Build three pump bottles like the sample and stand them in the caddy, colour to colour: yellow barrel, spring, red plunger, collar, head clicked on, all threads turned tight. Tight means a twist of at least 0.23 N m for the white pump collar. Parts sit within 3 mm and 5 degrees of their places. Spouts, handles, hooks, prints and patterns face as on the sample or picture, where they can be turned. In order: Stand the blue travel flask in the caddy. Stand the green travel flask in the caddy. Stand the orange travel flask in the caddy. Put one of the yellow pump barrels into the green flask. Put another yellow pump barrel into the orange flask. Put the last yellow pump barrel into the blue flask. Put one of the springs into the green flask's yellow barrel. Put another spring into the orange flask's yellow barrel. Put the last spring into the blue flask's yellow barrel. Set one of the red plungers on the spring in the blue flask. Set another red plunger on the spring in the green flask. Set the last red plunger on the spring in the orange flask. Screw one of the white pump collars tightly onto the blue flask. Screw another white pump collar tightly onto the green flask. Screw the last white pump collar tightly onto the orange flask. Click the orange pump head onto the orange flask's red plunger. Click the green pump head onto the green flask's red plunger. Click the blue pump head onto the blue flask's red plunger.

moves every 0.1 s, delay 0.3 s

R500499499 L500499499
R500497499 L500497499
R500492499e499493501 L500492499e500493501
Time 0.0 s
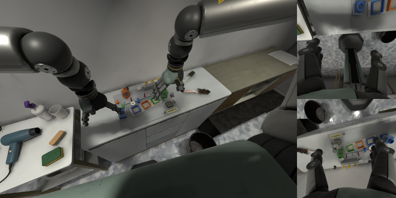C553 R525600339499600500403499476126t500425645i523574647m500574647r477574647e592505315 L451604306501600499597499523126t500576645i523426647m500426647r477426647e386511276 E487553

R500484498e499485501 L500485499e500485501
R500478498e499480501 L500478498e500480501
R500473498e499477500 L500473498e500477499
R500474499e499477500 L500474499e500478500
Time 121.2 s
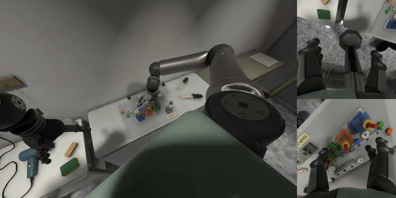C553 R500663360488599500401488507117t500431648i523576646m500566650r477574646e575562352 L424604278501600500578500563126t500576645i523426647m500426647r477426647e378511223 E461553

R500487499t500504499i500493500m500496499r500493500
R500473499t500509500i500490500m500491500r500490500
R500458499t500510500i500490500m500490500r500490500
R498447498t500509500i500490500m500489500r500489500
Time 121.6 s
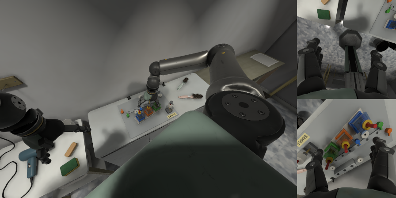C553 R500659360488599500401488507122t500429646i523569647m500569647r477569647e576561352 L424604278501600500578500563126t500576645i523426647m500426647r477426647e378511223 E461553

R497439498500499499500t500508499i500490499m500490499r500489499e500474502
R494436499500498499500t500506499i500490499m500490499r500489499e495464503
R491436500500497499500t500506500i500489500m500489500r500489500e491459503
R488438499501496498500t500506499i500489500m500489500r500489500e483452502
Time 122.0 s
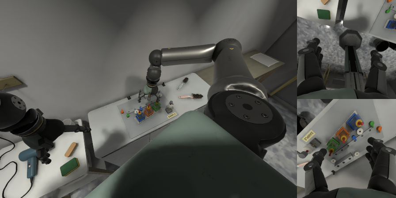C553 R499639360488599500401488507101t500439646i523558647m500557647r477557647e578553352 L424604278501600500578500563126t500576645i523426647m500426647r477426647e378511223 E461553

R483442499501495497500t500508499i500489500m500488500r500488500e477448501
R478455500501494497500t500509500i500488500m500488500r500488500e470454501
R475476500501492497500t500509500i500488500m500488500r500488500e466466502
R474503500501491497500t500510500i500489500m500495500r500495500e463479504
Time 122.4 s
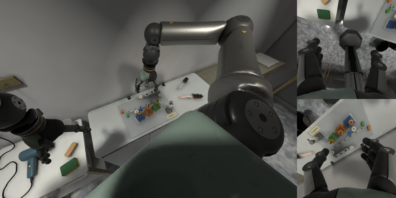C553 R494613361490599501401490501082t500445645i523545647m500545647r477544646e573533352 L424604278501600500578500563126t500576645i523426647m500426647r477426647e378511223 E461553

R475528500501492497500t500510500i500495500m500495500r500495500e461493507
R478547501501493498500t500510500i500496500m500496500r500496500e464510510
R483558500501494499500t500510500e468520510
R488562499501495499500t500502500m500498500r500499500
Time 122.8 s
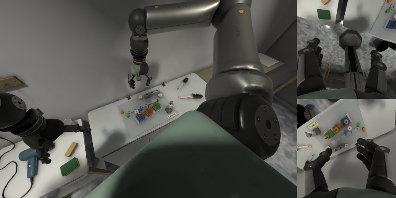C553 R482616361495600501401495487061t500456645i523533647m500535647r477534646e558523354 L424604278501600500578500563126t500576645i523426647m500426647r477426647e378511223 E461553

R491563498502497500500t500512498i500493499m500493499r500493499
R493563498501498500500t500502500i500499500m500499500r500499500
R495563498501498500500t500502500
R496562499t500501501e484543504
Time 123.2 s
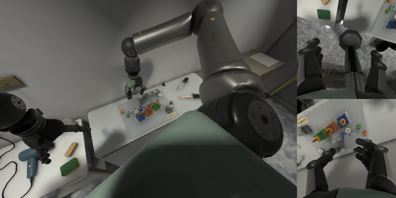C553 R477642361497600503402498481048t500465645i523529646m500530646r477530646e545533358 L424604278501600500578500563126t500576645i523426647m500426647r477426647e378511223 E461553

R498563499501499501500i500502500e485545501
R499557499r500501500e484539499
R500546499t500501500e491535497
R500533499e495529497
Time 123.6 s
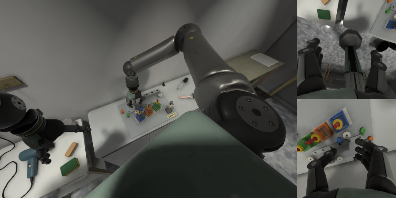C553 R475667361498600503402498479047t500466645i523530647m500531647r477530646e537551359 L424604278501600500578499563126t500576645i523426647m500426647r477426647e378511223 E461553

R500523498e495520497
R501515498e495512498
R500507499e497507498
R501503499
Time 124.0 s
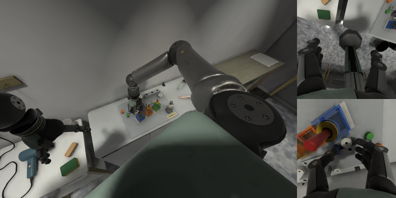C553 R475682361497600503402498479046t500467645i523531646m500531647r477531646e534562358 L424604278501600500578500563126t500576645i523426647m500426647r477426647e378511223 E461553

R501500499500500500500
hold
hold
hold
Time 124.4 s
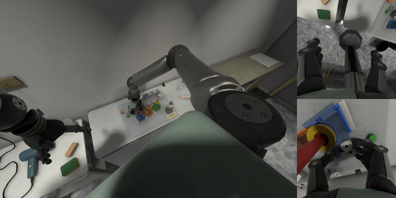C553 R475686361497600503402498479046t500467645i523531646m500531647r477531646e534565358 L424605278501600500578499563126t500576645i523426647m500426647r477426647e378512223 E461553

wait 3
R500504500
R501510500500499499500
R501512499
R500510499500500500500t500502500i500498500m500498500r500499500
R500506499t500506500i500495500m500495500r500495500
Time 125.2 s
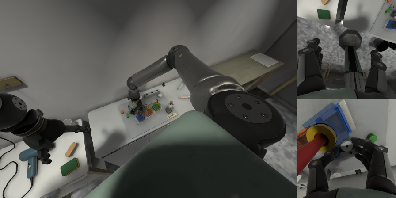C553 R475687362497600503402498479046t500467645i523531646m500531647r477531646e533567357 L424605278501600500578499563126t500576645i523426647m500426647r477426647e378512223 E461553

R500503499t500509500i500492500m500491500r500492500
Rt500511500i500489500m500489500r500489500
Rt500504499i500498500m500498500r500499500
Rt500510497i500496499m500496499r500497499
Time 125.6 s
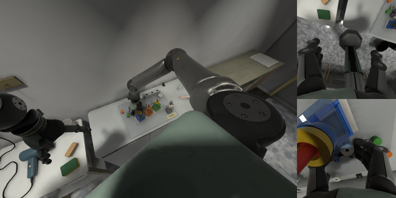C553 R475691362498600503402499479039t500471645i523528646m500527647r477528646e532569357 L424605278501600500578499563126t500576645i523426647m500426647r477426647e378512223 E461553

R501499499t500517494i500494498m500491497r500495498
Rt500520492i500491497m500487496r500491497
Rt500516494i500493498r500493498
Rt500516494i500494498m500480494r500493498
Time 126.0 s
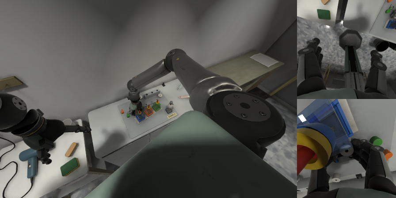C553 R475691362498600503402498479032t500476645i523522646m500526647r477523646e532569357 L424605278501600500578499563126t500576645i523426647m500426647r477426647e378512223 E461553

Ri500495499m500477494r500496500
hold
Rm500476493r500498500
R500498499
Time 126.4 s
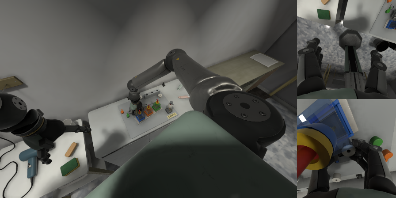C553 R475691362498600503402498479030t500481643i523515644m500528647r477514644e532569357 L424605278501600500578499563126t500576645i523426647m500426647r477426647e378512223 E461553

R500492499
R501483499
R501468499500498500500
R501456498500496500500e509473505
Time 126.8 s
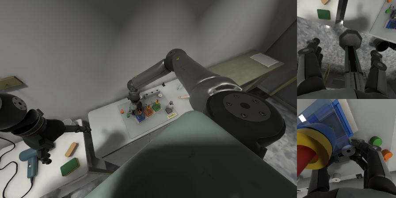C553 R475690361498600503402499479030t500480643i523515644m500528647r477514644e532568357 L424605278501600500578499563126t500576645i523426647m500426647r477426647e378512223 E461553

R501448498500491500500e509465505
R502444497500486500500
R503445496500480499500
R503450495500474499500
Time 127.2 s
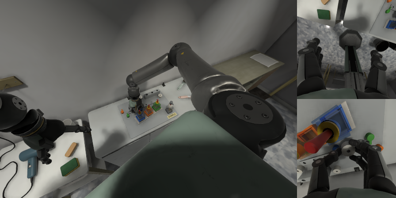C553 R475673361497600503404498472030t500480643i523515644m500528647r477514644e537557359 L424605278501600500578500563126t500576645i523426647m500426647r477426647e378512223 E461553

R504457494499469500500
R504464494499466500500
R504471494500462500500e503478497
R505476493500459499500
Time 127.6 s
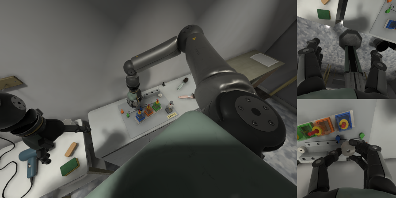C553 R476651359496600502421498438030t500480643i523515644m500528647r477514644e544543359 L424604278501600500578499563126t500576645i523426647m500426647r477426647e378511223 E461553

R505481492500458500500
R505485492499457500500t500515495r500497499
R505490492499457500500e500490498
R504493493500457500500e497489498
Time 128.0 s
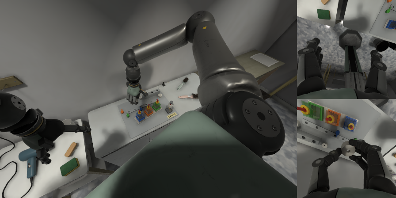C553 R478641357496600500462499408030t500480643i523515644m500528647r477514644e547535358 L424604278501600500578499563126t500576645i523426647m500426647r477426647e378511223 E461553

R504496492500456500500
R504498491500455500500e498501500
R505500492500456500500e499505501
R506502492500456500500m500477492r500500499e496501500
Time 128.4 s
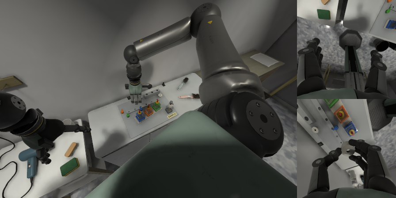C553 R480637354497600498525498403030t500480644i523514644m500527647r477512644e548531357 L424604278501600500578500563126t500576645i523426647m500426647r477426647e378511223 E461553

R505504492499456500500
R504506491499456500500e497507502
R504507492500456500500e496508502
R505509492500457501500
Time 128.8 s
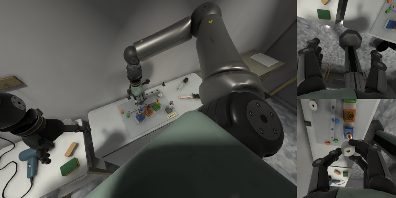C553 R482638351499600496579498439030t500480644i523514644m500527647r477512643e547531357 L424604278501600500578500563126t500576645i523426647m500426647r477426647e378511223 E461553

R505510492500457501500
R505511491500457500500e495511502
R505513492500457500500
R505515492499459500500
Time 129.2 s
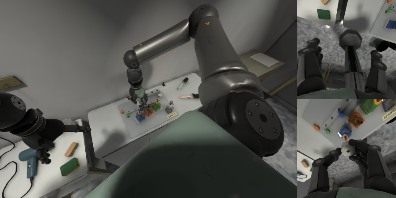C553 R484642348502600496600499509030t500480644i523514644m500527647r477512643e546533358 L424604278501600500578500563126t500576645i523426647m500426647r477426647e378511223 E461553

R504514493500464500500e495510502
R503513494500470500500e499514503
R503512495500478501500
R502509497500488501500
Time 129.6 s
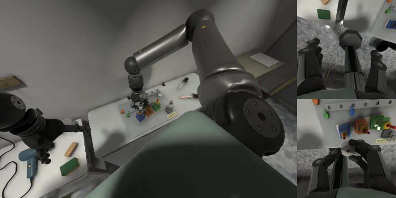C553 R486648345504600498581498559030t500480644i523514644m500527647r477512643e544538359 L424604278501600500578499563126t500576645i523426647m500426647r477426647e378511223 E461553

R501506498500495500500
R500503499
R500501499
hold
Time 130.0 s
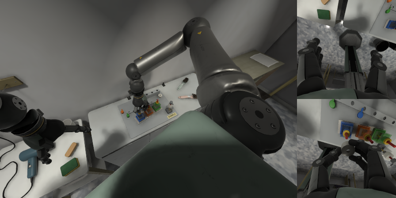C553 R487654344504600499562499579030t500480644i523514644m500527647r477512643e544542359 L424605278501600500578499563126t500576645i523426647m500426647r477426647e378512223 E461553

hold
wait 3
Rt500515495m500476491r500500501
hold
hold
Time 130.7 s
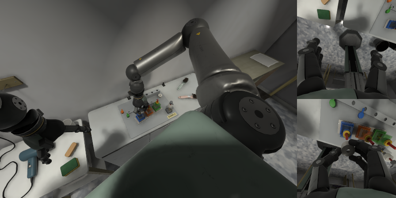C553 R486654344504600499561499579030t500480644i523514644m500527647r477512643e544542359 L424605278501600500578499563126t500576645i523426647m500426647r477426647e378512223 E461553

hold
hold
hold
R499500500t500515495i500499500m500478493r500501501
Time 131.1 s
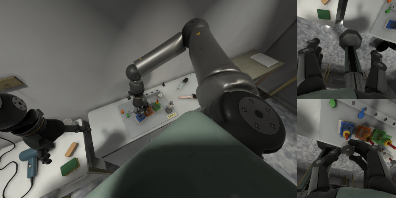C553 R486654344504600499561499579030t500479644i523514644m500526647r477512644e544542359 L424605278501600500578499563126t500576645i523426647m500426647r477426647e378512223 E461553

R498500501501500499500
R496500501502500499500
R496500501502500499500t500514496
R496501502502500498500t500513496m500479493
R496501502t500512496i500501500m500480493
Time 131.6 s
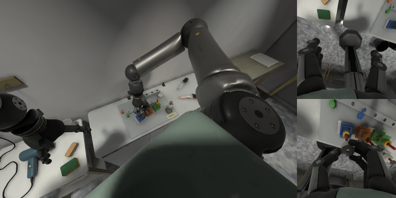C553 R485655345505600500561497579030t500479645i523514644m500526647r477513644e542542359 L424605278501600500578500563126t500576645i523426647m500426647r477426647e378512223 E461553

R496501501501500499500m500482494r500501500
R498503501t500511496
R499504500m500481494
R499504500
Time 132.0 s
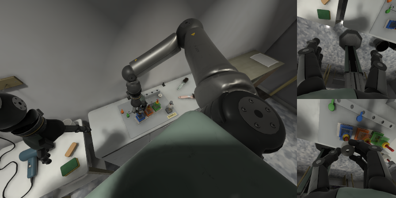C553 R484655346507600502561494579030t500479645i523514644m500526647r477513644e538543359 L424605278501600500578499563126t500576645i523426647m500426647r477426647e378512223 E461553

R499504500t500513496i500499500m500479494r500499500
R499504500i500498500
R499504500
R499504501
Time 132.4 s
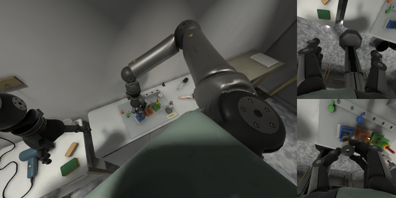C553 R483658346507600502561494579030t500478645i523515644m500526647r477514644e537544359 L424605278501600500578499563126t500576645i523426647m500426647r477426647e378512223 E461553

R499504500i500499500m500482494e501509501
R500503499t500512496i500501500m500483495e503511501
R501503499t500511497m500484495r500501500e500509500
R500503499t500510497
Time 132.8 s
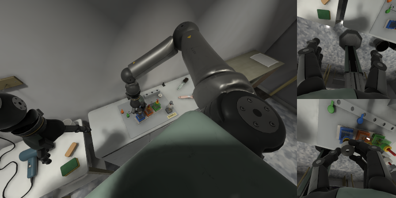C553 R482660347507600502561494579030t500478645i523514645m500526647r477513644e536546359 L424605278501600500578499563126t500576645i523426647m500426647r477426647e378512223 E461553

R501504499m500483495
R501504499m500482494
R500503499
R500504499
